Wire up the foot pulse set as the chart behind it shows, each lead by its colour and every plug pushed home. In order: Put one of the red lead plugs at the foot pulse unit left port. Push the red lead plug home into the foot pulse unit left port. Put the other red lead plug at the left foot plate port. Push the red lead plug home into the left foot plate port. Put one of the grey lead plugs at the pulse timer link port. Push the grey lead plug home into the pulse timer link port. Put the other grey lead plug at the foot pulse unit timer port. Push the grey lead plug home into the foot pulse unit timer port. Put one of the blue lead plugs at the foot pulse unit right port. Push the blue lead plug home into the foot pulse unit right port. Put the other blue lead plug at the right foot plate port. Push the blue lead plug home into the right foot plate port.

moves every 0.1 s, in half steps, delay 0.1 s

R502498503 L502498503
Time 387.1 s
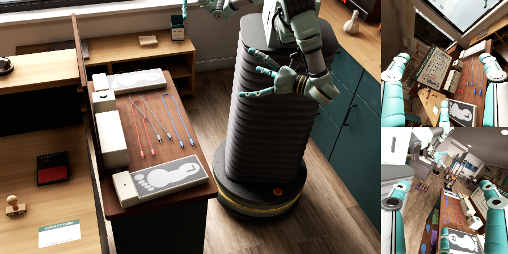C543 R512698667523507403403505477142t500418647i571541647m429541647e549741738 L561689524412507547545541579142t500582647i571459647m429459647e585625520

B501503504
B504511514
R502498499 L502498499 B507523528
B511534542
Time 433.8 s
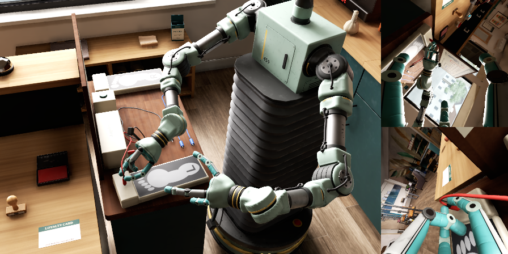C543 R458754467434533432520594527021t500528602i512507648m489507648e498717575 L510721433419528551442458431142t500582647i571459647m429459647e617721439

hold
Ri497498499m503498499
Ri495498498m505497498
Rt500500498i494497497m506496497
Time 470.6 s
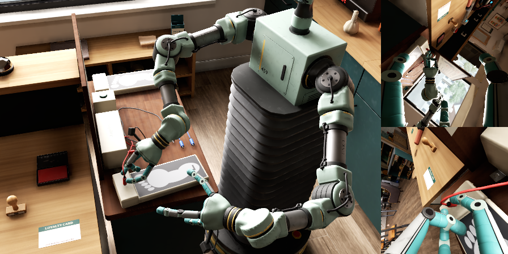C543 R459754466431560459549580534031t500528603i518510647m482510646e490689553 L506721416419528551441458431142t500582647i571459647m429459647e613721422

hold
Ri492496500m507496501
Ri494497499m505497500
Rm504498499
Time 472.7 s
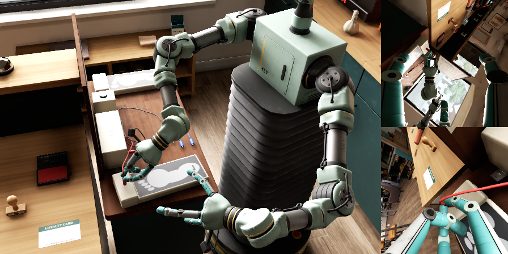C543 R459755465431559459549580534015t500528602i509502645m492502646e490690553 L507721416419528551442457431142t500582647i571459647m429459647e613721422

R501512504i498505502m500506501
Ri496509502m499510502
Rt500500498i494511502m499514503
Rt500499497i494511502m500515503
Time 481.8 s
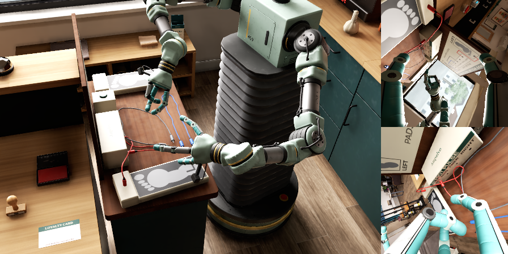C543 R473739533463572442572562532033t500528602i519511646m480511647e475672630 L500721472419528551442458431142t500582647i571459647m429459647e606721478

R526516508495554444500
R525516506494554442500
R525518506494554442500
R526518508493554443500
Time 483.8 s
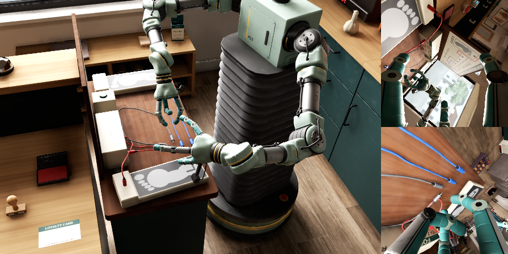C543 R492759537516582445528443423033t500528602i519511646m480511647e473692637 L500721472419528551442458431142t500582647i571459647m429459647e606721478

hold
hold
hold
R502498503
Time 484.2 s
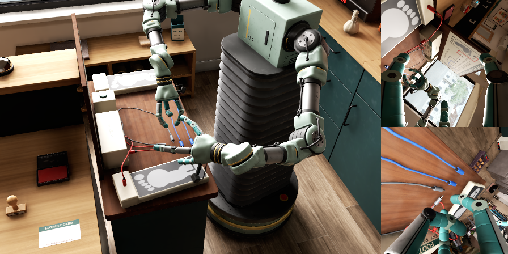C543 R493760537517581444523442422033t500528603i519511646m480511647e473693637 L500721472419528551442458431142t500582647i571459647m429459647e606721478

R502500503
R502508503497500500500
R502520503
R502536503
R502550503
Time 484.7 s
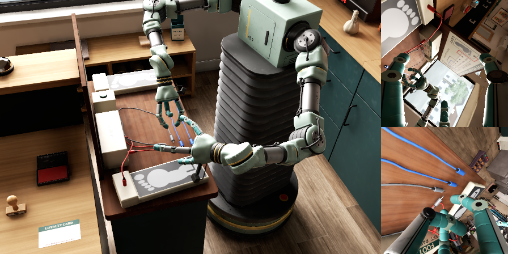C543 R493762537517581444523441423033t500529602i519511646m480511647e473694637 L500721472419528551442457431142t500582647i571459647m429459647e606721478

R502558503
R502558503
R502550503
R502540503
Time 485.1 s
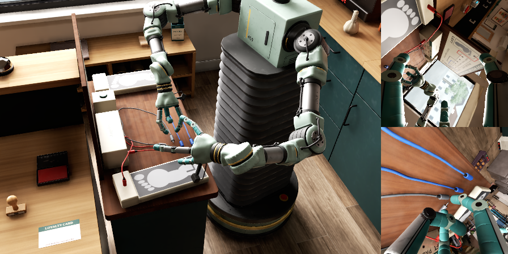C543 R493770537517581444523441423033t500528603i519511646m480511647e474700637 L500721472419528551442458431142t500582647i571459647m429459647e606721478

hold
hold
R502502503
hold
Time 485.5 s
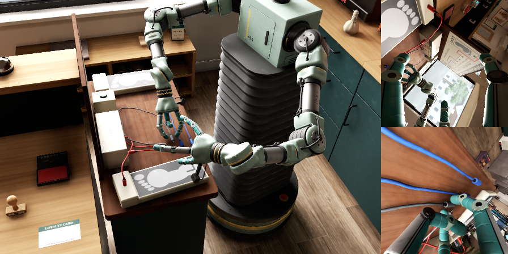C543 R493775537517581444523441423033t500528603i519511646m480511647e474704636 L500721472419528551442458431142t500582647i571459647m429459647e606721478

hold
hold
Ri493496501m508496500
Ri486492493m515492493
Ri486492493m515492493
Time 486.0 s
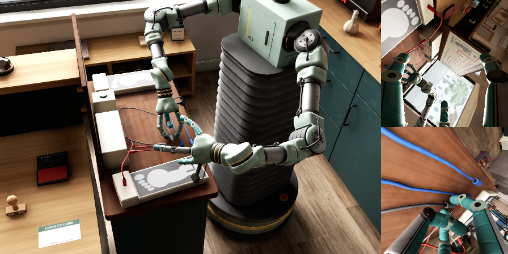C543 R493776537517581443523441423029t500529602i516510647m483509647e474704636 L500721472419528551442458431142t500582647i571459647m429459647e606721478

Ri486492492m514492492
Ri486494491m515494491
Ri485495491m515496491
Ri486497492
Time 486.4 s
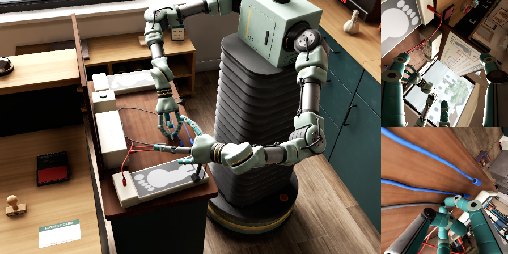C543 R493775537517581443523441423018t500528603i511503643m489503643e474704636 L500721472419528551442458431142t500582647i571459647m429459647e606721478

Rm514498493
Rt500499497
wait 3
R501476504
R499448506500502500500
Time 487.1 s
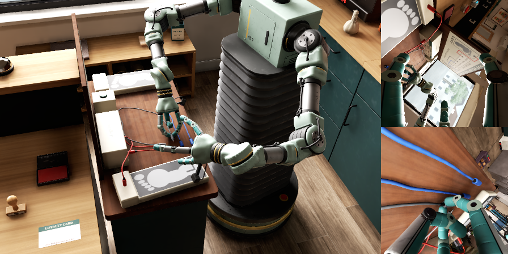C543 R493776537517581443523441423017t500527600i511503643m489503643e474704636 L500721472419528551442458431142t500582647i571459647m429459647e606721478

R494408509499510498500
R490380517499518498500
R481370532498534497500
R471374544498546494500
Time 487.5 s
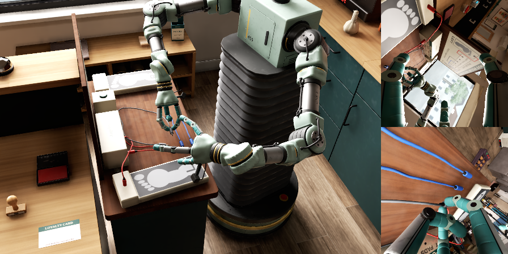C543 R492765538515581443520441422017t500527600i511502643m489502643e473697639 L500721472419528551442458431142t500582647i571459647m429459647e606721478

R460396557496560491500
R453420565496566491500
R449448568494572489500
R444468572494574489500
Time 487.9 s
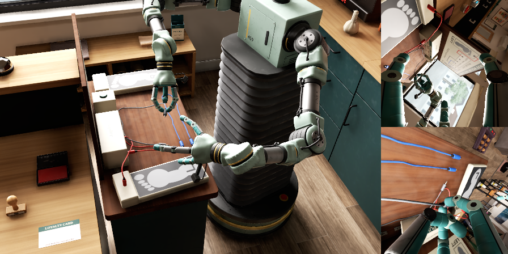C543 R486748545501579439496439421017t500527600i511502643m489502643e471685648 L500721472419528551442457431142t500582647i571459647m429459647e606721478

R441488571496574488500
R439502573497574490500
R438516571497574490500
R435526571496574491500
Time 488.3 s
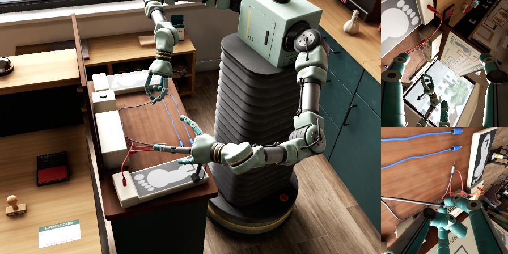C543 R477745556482579441462439430017t500527600i511502643m489502643e471684658 L500721472419528551442458431142t500582647i571459647m429459647e606721478

R433536570496574491500
R431544569496572491500
R429554565496572491500e502530513
R425560561496570491500e503536508
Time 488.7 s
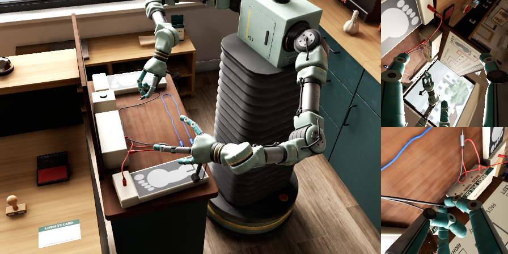C543 R466750567465579450436441452017t500527600i511502643m489502643e471689664 L500721472419528551442458431142t500582647i571459647m429459647e606721478

R427564552497564492500e503538498
R429566543497556492500e503538490
R439560528499540496500e502534486
R448552517
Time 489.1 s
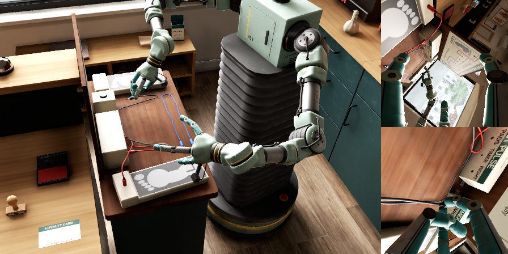C543 R454760575453580463420443479017t500527600i511502643m489502643e472694665 L500720472419528551442457431142t500582647i571459647m429459647e606721478

R466532508
R481516504
hold
R500500503
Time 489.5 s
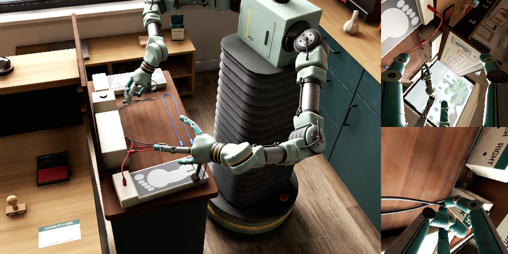C543 R447767577451581468418444487017t500527600i511502643m489502643e472698664 L500721472419528551442458431142t500582647i571459647m429459647e606721478

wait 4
R501498502
hold
hold
R499496498498502501500
R496494495
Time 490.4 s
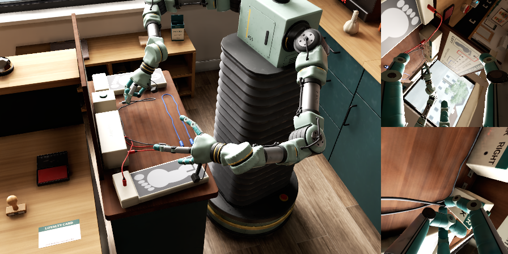C543 R446767577450581468418444487017t500527600i511502643m489502643e472698663 L500721472419528551442458431142t500582647i571459647m429459647e606721478

R494494495
R489496496
R488496497
R488498497
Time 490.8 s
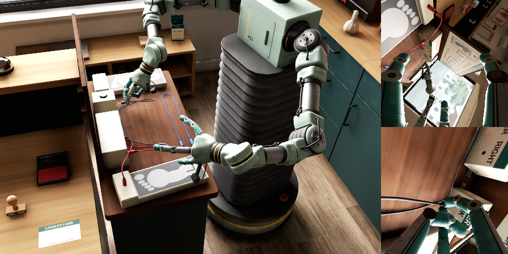C543 R445767576450580468418444488017t500527600i511502643m489502643e472698663 L500721472419528551442458431142t500582647i571459647m429459647e606721478

R486496498
R483496498
R482496496
R479496496
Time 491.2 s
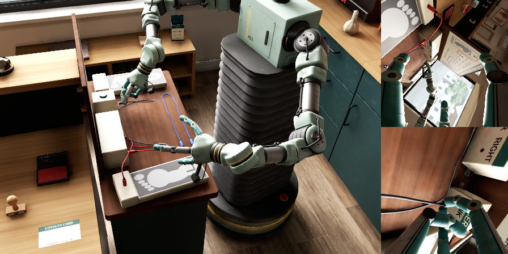C543 R443767575450580468418444488017t500527600i511502643m489502643e472698662 L500721472419528551442458431142t500582647i571459647m429459647e606721478

R479496496
R479498496
R483498498
hold
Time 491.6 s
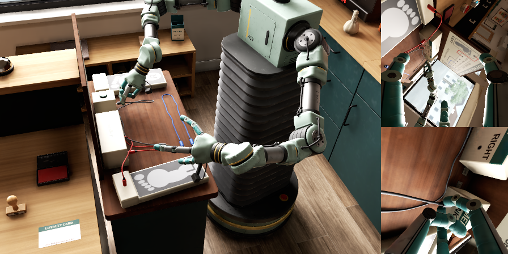C543 R441767575450580468418444488017t500527600i511500641m489498642e472698661 L500721472419528551442457431142t500582647i571459647m429459647e606721478

R497498502
R504498505
hold
hold
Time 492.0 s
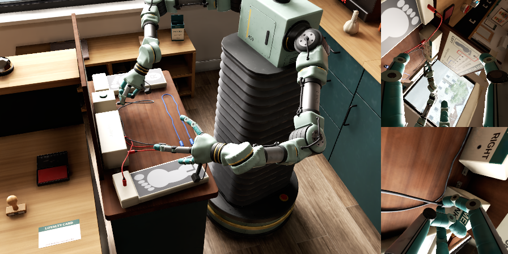C543 R440767574450580468418444488017t500527600i511499641m489497641e472698661 L500721472419528551442457431142t500582647i571459647m429459647e606721478

hold
hold
Rt500501502i507504499m493504499
hold
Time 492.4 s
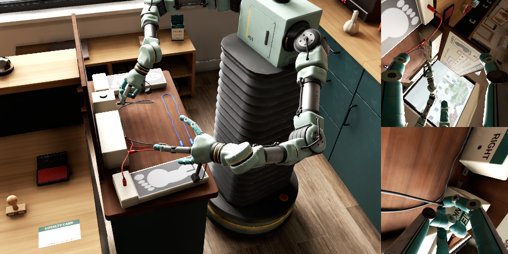C543 R441767575450580468418444488017t500527600i511500642m489498642e472698661 L500721472419528551442457431142t500582647i571459647m429459647e606721478

Rm493503499
Rt500500499i509506502m491506502
Rt500499498i505507504m495507504
Ri500505504m500506504
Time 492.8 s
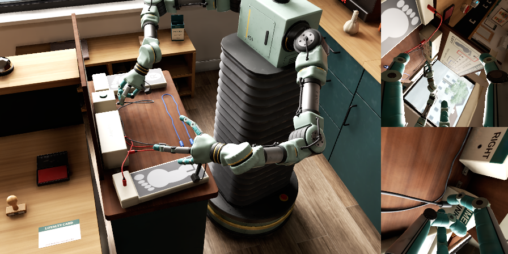C543 R440767575450580468418444488030t500528601i520505641m480504641e472698661 L500721472419528551442458431142t500582647i571459647m429459647e606721478

Ri497503503m503504503
R502498503i498501502m503502502
Rt500500501i499501502m501502502
Rt500501501
Rt500501502
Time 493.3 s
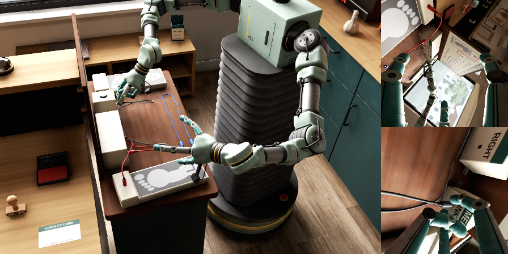C543 R440767575450580468418444488031t500528600i519510647m481511646e472698661 L500721472419528551442458431142t500582647i571459647m429459647e606721478

Rt500501502i499500500m501500500
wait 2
R514498505
R526498508
R533498511
R532498509
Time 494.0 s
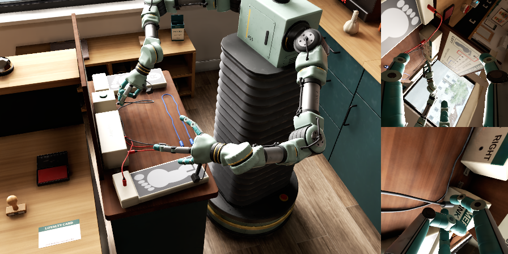C543 R443767575450580468418444488031t500529602i518510647m482511646e472698662 L500721472419528551442458431142t500582647i571459647m429459647e606721478

R522498506
hold
hold
hold
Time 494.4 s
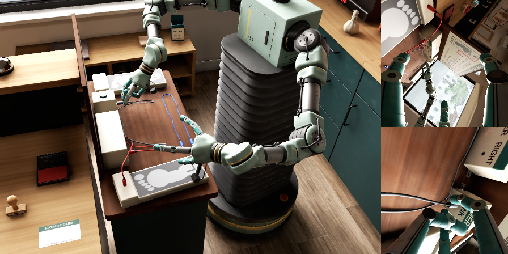C543 R446767576450580468418444488031t500529602i518510647m482511646e472699662 L500721472419528551442458431142t500582647i571459647m429459647e606721478

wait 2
Ri493496500m507496501
Ri493496501
Ri493496500m507496500
Ri494497499m506497499
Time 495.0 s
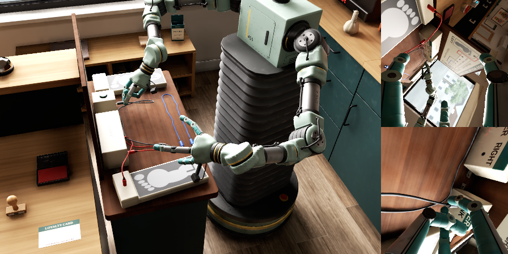C543 R446767576450580468418444488023t500529602i513507647m487508648e472699662 L500721472419528551442457431142t500582647i571459647m429459647e606721478

Ri496498499
hold
Rm503498499
Ri498499500m504498499
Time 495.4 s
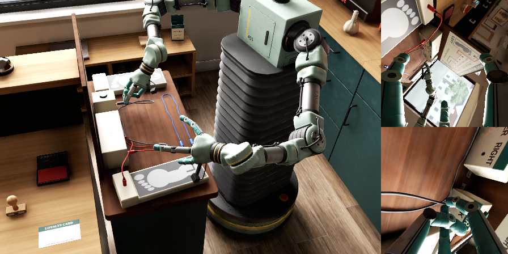C543 R446767576450580468418444488018t500529602i509505647m490506647e472699662 L500721472419528551442458431142t500582647i571459647m429459647e606721478

Rt500500499i497499500m505497498
Rm505497497
Ri496499498m506497496
Rt500500501m506498496
Ri496499497m506499496
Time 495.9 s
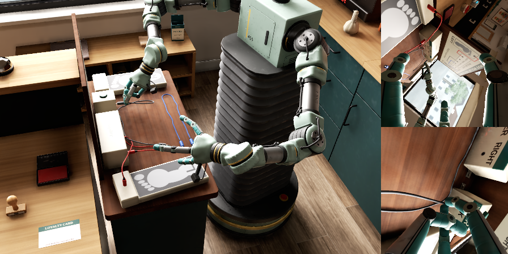C543 R446767576450580468418444488016t500529601i509505647m492504646e472699662 L500721472419528551442458431142t500582647i571459647m429459647e606721478

hold
hold
R501496504
R499496506
R495496506
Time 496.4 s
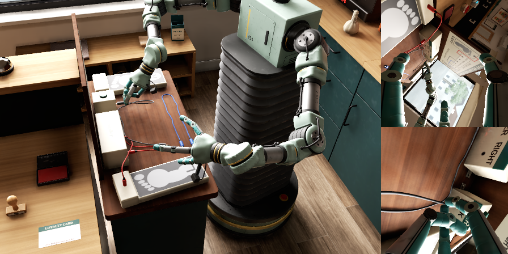C543 R446767576450580468418444488016t500529603i509505647m492504645e472699662 L500721472419528551442458431142t500582647i571459647m429459647e606721478

R491496504
R487496502
R484496499
R483496500
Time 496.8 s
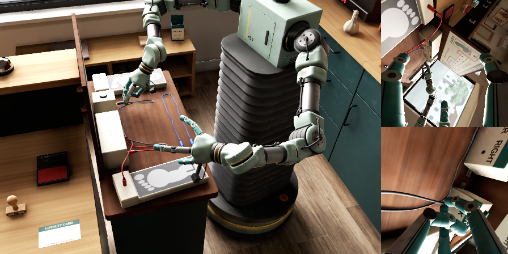C543 R445767576450580468418444488015t500529602i510503646m493503645e472699663 L500721472419528551442457431142t500582647i571459647m429459647e606721478

R482496499
Ri499506502m498505504
Rt500499497i498511503m499509504
Ri498514504m500514504
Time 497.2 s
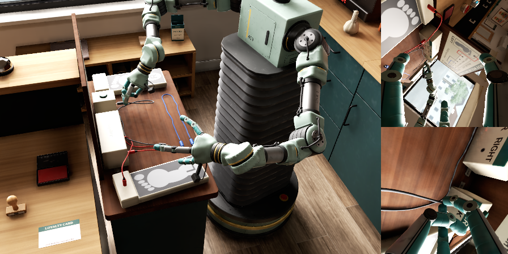C543 R443767576451581468418444487015t500529603i510499645m493499644e472699663 L500721472419528551442457431142t500582647i571459647m429459647e606721478

Ri499514504m497516505
Ri499514502m496517505
Ri498514501m494518505
hold
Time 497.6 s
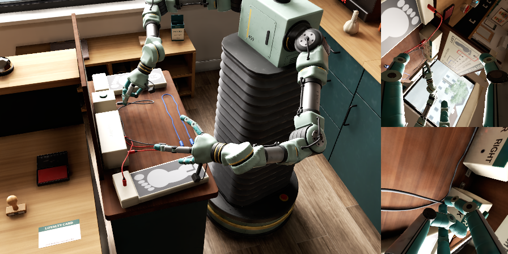C543 R444767576451581467418445487015t500528600i510503648m492501646e472699663 L500720472419528551442457431142t500582647i571459647m429459647e605721478

hold
Rt500501502i497488496m502506501
Rt500501503i497483495m504493498
Rt500500501m504491497
